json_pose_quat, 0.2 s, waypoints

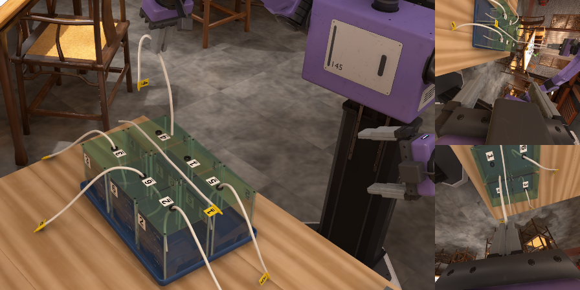R 599 -250 412, -7 -32 -95, 97 -23 0, 5. L 566 261 353, -4 -90 -44, -9 -44 89, 94. Camera 1385 564 966, -63 -51 -59, -66 75 5
{"right": {"position": [0.599, -0.250, 0.412], "rotation": [0.104, 0.773, 0.613, -0.127], "gripper": 0.005}, "left": {"position": [0.566, 0.261, 0.353], "rotation": [0.528, 0.847, -0.050, 0.008], "gripper": 0.094}}

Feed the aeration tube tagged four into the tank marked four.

{"right": {"position": [0.579, -0.300, 0.403], "rotation": [0.158, 0.755, 0.605, -0.199], "gripper": 0.006}, "left": {"position": [0.565, 0.260, 0.354], "rotation": [0.526, 0.849, -0.052, 0.009]}}
